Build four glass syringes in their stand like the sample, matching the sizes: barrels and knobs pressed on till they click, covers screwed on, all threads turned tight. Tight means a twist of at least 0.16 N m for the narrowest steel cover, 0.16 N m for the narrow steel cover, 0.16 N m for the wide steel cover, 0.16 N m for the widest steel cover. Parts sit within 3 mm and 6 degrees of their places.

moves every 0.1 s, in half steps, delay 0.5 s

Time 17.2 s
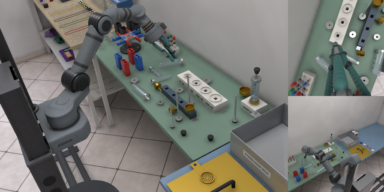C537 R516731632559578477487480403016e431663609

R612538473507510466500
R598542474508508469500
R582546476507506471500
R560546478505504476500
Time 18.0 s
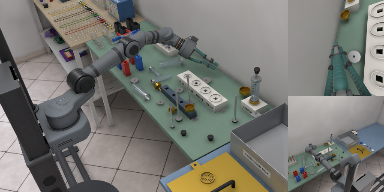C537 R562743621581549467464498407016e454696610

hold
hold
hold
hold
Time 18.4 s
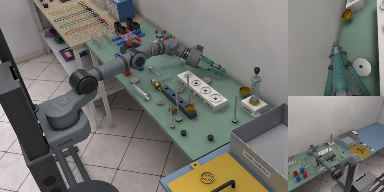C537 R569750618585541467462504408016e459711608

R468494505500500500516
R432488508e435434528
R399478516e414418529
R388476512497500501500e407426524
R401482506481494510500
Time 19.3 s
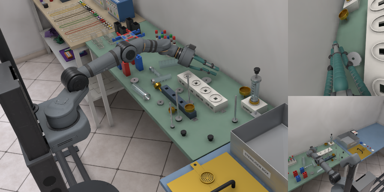C537 R554747620586540468464505407031e442696613

R455492504442476529500
R455492504442476529500
R455494504442474529500
R455494504442474529500
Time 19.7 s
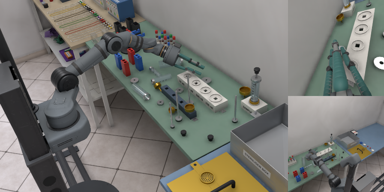C537 R540744620585541467474479406032e434688614

R455494504443474529500
R455496504443474529500
R455496504443476529500
R455496504443474529500
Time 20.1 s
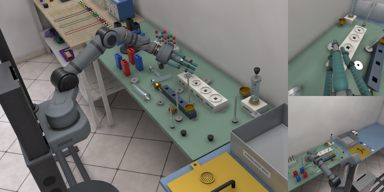C537 R530743621584542465499437422032e429681616

R457496505443474529500
R457498505445474530500
R455500504445474530500
R455502504445474532500
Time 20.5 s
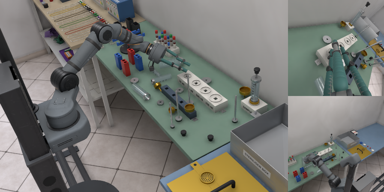C537 R521742622583543463527413459032e424675617

R455502504445474532500
R457504505445474532500
R457506505445474530500
R457508505446472533500
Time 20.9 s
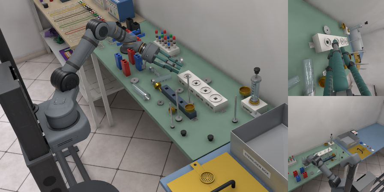C537 R511741623581543461549413505032e419671618

R457510505449474532500
R464512503452476529500
R469512503457478526500
R476512501465482523500
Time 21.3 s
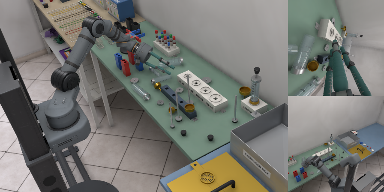C537 R501741623580544459560437549032e415668620

R480512501472486517500
R489508502483492511500
hold
R501500498
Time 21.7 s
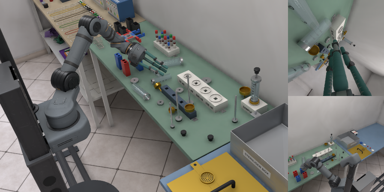C537 R492743624579545458556475579032e411667622

hold
hold
B500494500
B500481500
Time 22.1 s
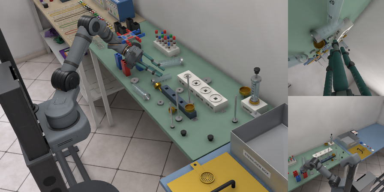C537 R488746624578545456549500587032e410668624

B500466500
B500453500
B500444500
B500441500
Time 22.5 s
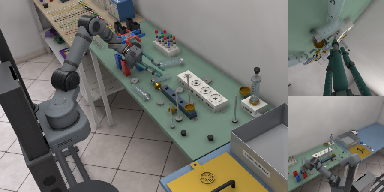C537 R488746624578545456549500587032e410668623

R500500500 B500442499
B500445499
B500453500
B501465500
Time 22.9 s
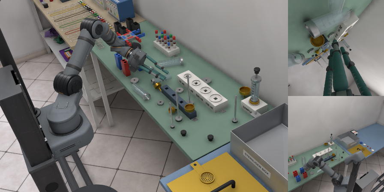C537 R494746613578545456549500587032e416668612

B501479500
hold
hold
hold
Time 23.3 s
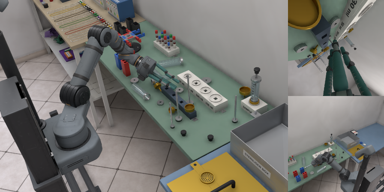C537 R506746590577546456549500587032e428668590

hold
hold
hold
hold
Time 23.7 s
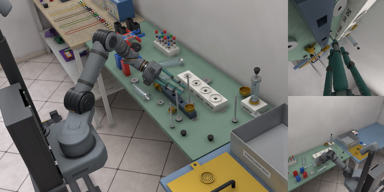C537 R511746580577546456549500587032e433668580

R509514495
R517526489
R516522491
hold
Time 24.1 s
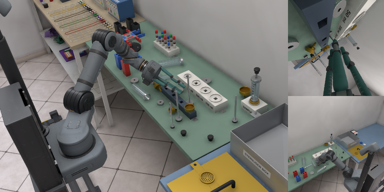C537 R511746581577546456549500587032e433668581

hold
R497500501
hold
hold
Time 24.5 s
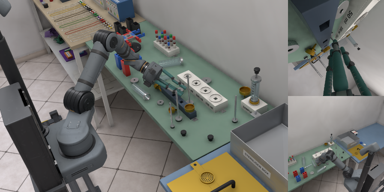C537 R512749580577545456549500587032e435669582

R512508496
R525518491
R538524480
R539522477
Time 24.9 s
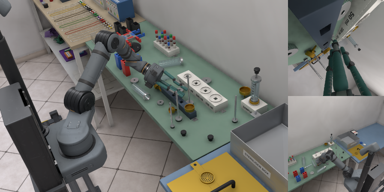C537 R513750580578545456549500587032e435670582

R523514485
R508504497
R500502500
hold
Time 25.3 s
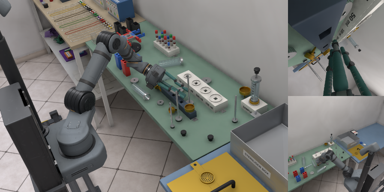C537 R516752579577546456549500587032e438672582

R500500500500500500468
hold
hold
R500500500
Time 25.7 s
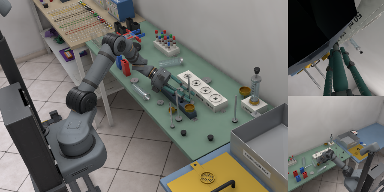C537 R521754576578545456549500587032e442674581

hold
hold
hold
hold
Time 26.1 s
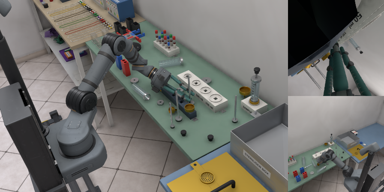C537 R521755576578545456549500587024e442674581

hold
hold
R505466504
R515432512
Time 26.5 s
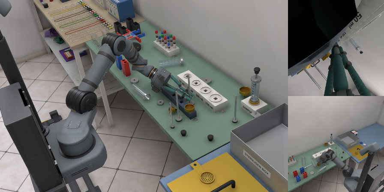C537 R521755576578545456549500587015e442674581

R539424537
R565436560505500498500
R569458566526500495500
R558474555549498489500
